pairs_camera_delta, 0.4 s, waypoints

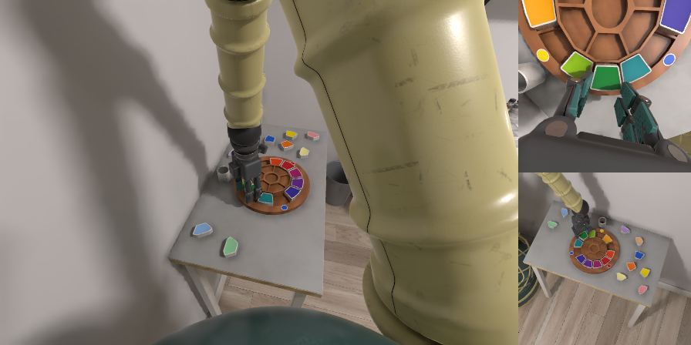R -35 57 728, 1 71 70, 53 59 -61, 48. Base. Camera 608, 0 -71 -70

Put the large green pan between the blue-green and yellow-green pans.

position x=+0 y=+9 z=+8 grip=-8 | base forward=+0 left=+0 turn_left=+0.0
